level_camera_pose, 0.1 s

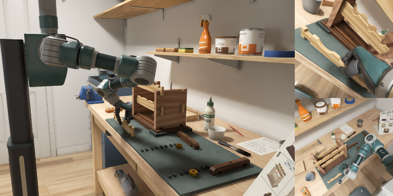R -128 401 1264, -1 100 0, 86 1 52, 8, tips 16 33 125, 21 56 126, 4 55 125, -13 52 122, -28 52 109. Base. Camera 448, 0 21 98, 100 -1 0
R468600566499600500586501552008t500500500i500500500m500500500r500500500l500500500 B500500500

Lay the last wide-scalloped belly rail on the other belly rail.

R469589566499600500586501552000t500513496i499492497m500499499r500498499l500500499
